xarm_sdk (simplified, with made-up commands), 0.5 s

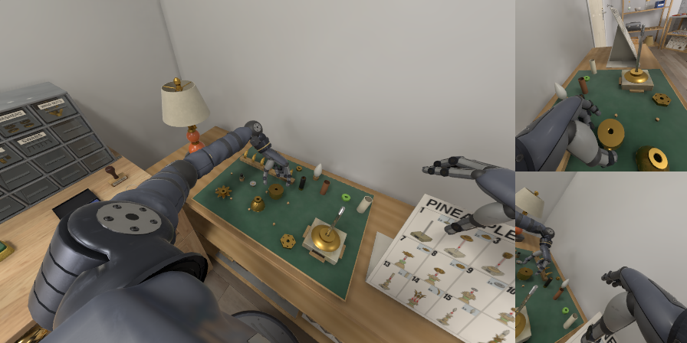R 503 -93 326, 36 35 -87, 61 61 50, 96, tips 15 -12 123, 21 106 124, 4 106 125, -13 107 122, -28 104 102. L 530 291 73, -39 -26 -88, -54 84 0, 49, tips 15 -3 124, 15 -91 126, 6 -44 74, -10 -41 66, -22 -39 60. Base. Camera 113 51 613, 55 44 -71, 63 -78 0
right.set_servo_cartesian([503.3, -93.3, 325.9, 149.9, 0.2, 134.7])
right.set_gripper_position(850)
right.move_thumb(15.0, -12.1, 123.1)
right.move_index(21.1, 105.7, 124.2)
right.move_middle(4.0, 106.4, 125.3)
right.move_ring(-12.5, 106.8, 121.6)
right.move_little(-28.2, 104.4, 102.2)
left.set_servo_cartesian([529.8, 291.4, 73.2, -179.9, -28.1, -147.1])
left.set_gripper_position(434)
left.move_thumb(15.0, -3.2, 124.4)
left.move_index(14.7, -90.5, 125.7)
left.move_middle(6.2, -43.9, 74.2)
left.move_ring(-9.6, -40.5, 66.0)
left.move_little(-21.5, -38.8, 59.8)
base.move(0.0, 0.0, 0.0)

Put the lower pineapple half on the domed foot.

right.set_servo_cartesian([503.3, -93.2, 325.9, 149.9, 0.2, 134.7])
right.move_thumb(14.9, -12.0, 123.1)
right.move_index(21.1, 105.6, 124.3)
right.move_middle(3.9, 106.3, 125.3)
right.move_ring(-12.6, 106.7, 121.6)
right.move_little(-28.2, 104.3, 102.2)
left.set_servo_cartesian([518.7, 283.8, 48.6, -180.0, -28.2, -147.1])
left.set_gripper_position(354)
left.move_thumb(15.4, -11.7, 124.4)
left.move_index(15.2, -84.3, 125.7)
left.move_middle(6.2, -43.4, 73.2)
left.move_ring(-9.7, -40.2, 65.4)
left.move_little(-21.4, -38.7, 59.8)
